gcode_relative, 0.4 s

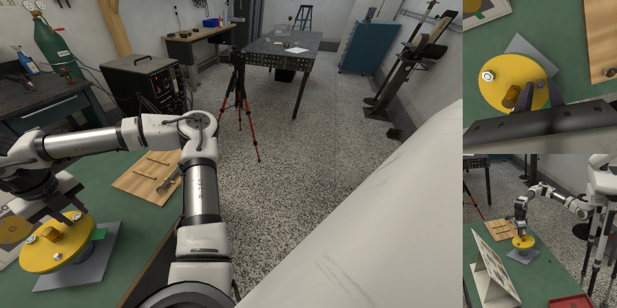R 671 158 132, 0 0 -100, 43 -90 0, 29. Base. Camera 237 -49 574, 59 -43 -68, -59 -81 0

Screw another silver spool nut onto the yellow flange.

G91 G1 X-0.4 Y0.2 Z0.3 A0.2 B0.3 C49.7 S28.6
